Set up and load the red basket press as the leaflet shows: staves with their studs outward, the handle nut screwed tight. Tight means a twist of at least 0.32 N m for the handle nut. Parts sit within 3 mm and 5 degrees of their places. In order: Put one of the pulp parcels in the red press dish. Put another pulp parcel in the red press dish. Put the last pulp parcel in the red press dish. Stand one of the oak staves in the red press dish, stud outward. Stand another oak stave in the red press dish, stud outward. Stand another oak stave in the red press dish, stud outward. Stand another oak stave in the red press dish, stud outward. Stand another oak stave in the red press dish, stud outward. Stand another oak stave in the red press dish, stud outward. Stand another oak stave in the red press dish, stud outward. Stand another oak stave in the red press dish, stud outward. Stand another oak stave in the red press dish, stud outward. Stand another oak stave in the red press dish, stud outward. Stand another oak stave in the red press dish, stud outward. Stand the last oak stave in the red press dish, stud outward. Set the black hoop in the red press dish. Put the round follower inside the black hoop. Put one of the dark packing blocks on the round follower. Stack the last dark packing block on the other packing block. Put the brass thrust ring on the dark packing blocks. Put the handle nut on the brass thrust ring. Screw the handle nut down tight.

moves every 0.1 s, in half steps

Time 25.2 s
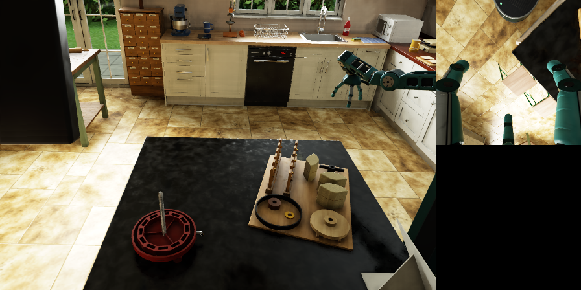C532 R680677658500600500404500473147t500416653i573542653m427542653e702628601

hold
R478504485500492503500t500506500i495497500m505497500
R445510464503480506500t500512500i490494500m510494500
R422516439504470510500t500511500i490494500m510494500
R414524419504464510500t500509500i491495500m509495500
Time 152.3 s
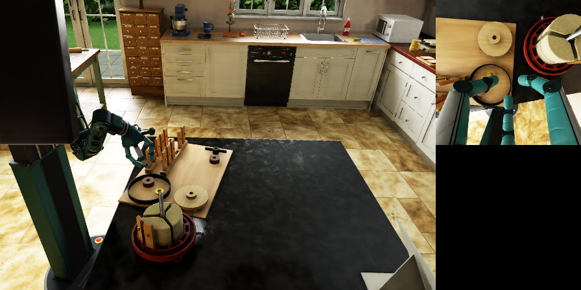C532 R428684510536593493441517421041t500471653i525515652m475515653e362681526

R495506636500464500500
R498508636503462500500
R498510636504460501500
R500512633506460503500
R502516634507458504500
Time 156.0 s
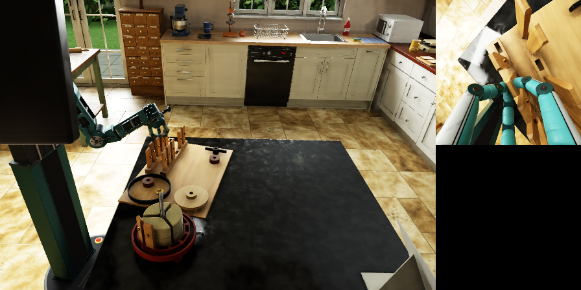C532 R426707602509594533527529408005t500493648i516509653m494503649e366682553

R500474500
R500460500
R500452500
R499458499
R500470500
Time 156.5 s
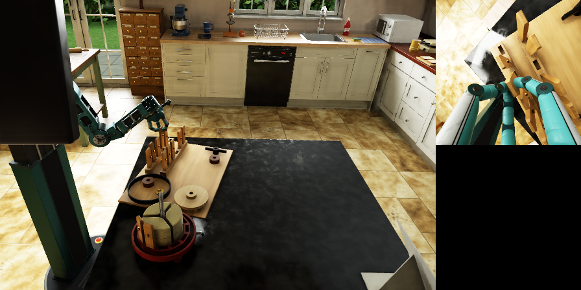C532 R426698602509594533527529408004t500494648i516509653m494503649e369681554

R500486500
hold
R500500500
hold
hold
R541502488495492483500
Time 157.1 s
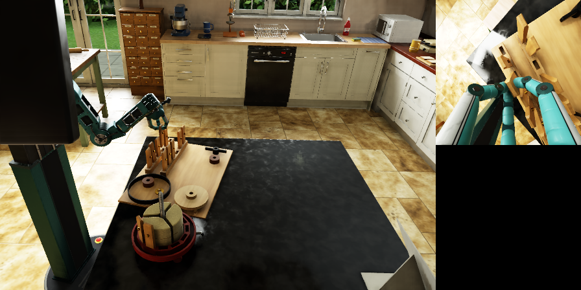C532 R426696602510594532528529408004t500494648i516509653m494503649e370680554

R584504475488484464500
R610504464481476454500
R614504454475472451500
R616498447473470449500
R613492441470466449500
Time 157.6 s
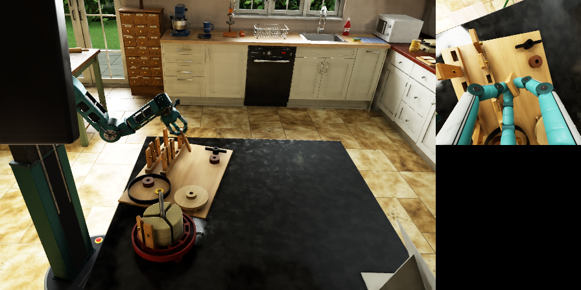C532 R456697590543588521554493416004t500494648i516509653m494503649e382675554

R609486437467462451500
R606484434463458455500
R605482427458452460500
R598480420454444464500
R589478408450436471500
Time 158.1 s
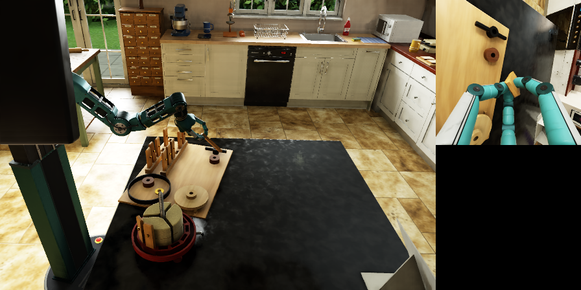C532 R484692571565574516572446457004t500494648i516509653m494503649e396665551

R577480398447430479500
R556484385444426488500
R533488376445426498500
R504494371449430508500
R482500372452438516500
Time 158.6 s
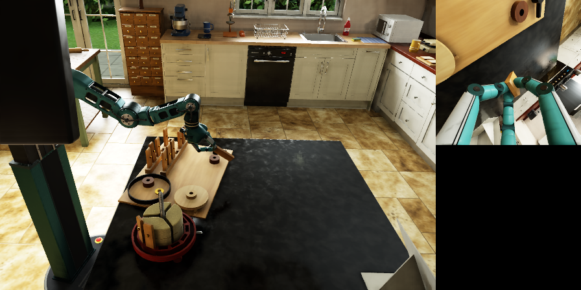C532 R493689540555581521573441535004t500494648i516509653m494503649e410649541

R464506376457446522500
R451506383460454525500
R440508386466460528500
R434506391470464529500
R427504395473470532500
